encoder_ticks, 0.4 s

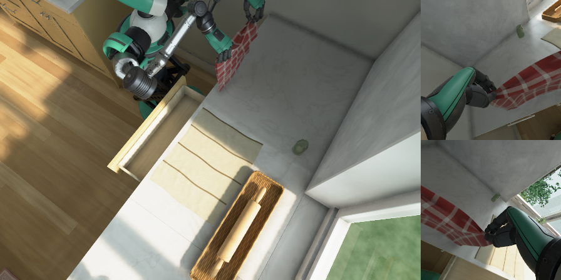R joints 128 32 -77 101 -96 103 -109, 468 -57 1219, 0 0 -100, 100 -8 0, 0, tips 15 37 125, 21 51 126, 4 51 126, -13 47 122, -28 49 109. L joints 110 47 -57 104 78 -105 48, 488 171 1219, 1 -1 -100, -100 7 -1, 0, tips 16 -41 123, 21 -55 125, 4 -54 125, -13 -49 122, -27 -51 110. Torso joints 229. Base. Camera 775 -691 2082, -19 31 -93, 88 48 -2
3499,2412,1175,3195,960,3219,808,0,15,37,125,21,51,126,4,51,126,-13,47,122,-28,49,109,3299,2583,1403,3234,2935,852,2594,0,16,-41,123,21,-55,125,4,-54,125,-13,-49,122,-27,-51,110,229,0,0,2048

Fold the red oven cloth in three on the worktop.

3506,2412,1170,3193,966,3217,807,0,17,57,117,20,40,122,5,45,123,-13,48,122,-28,49,109,3302,2583,1404,3233,2938,850,2594,0,17,-54,118,20,-46,122,4,-49,123,-13,-50,122,-27,-51,110,228,0,0,2048
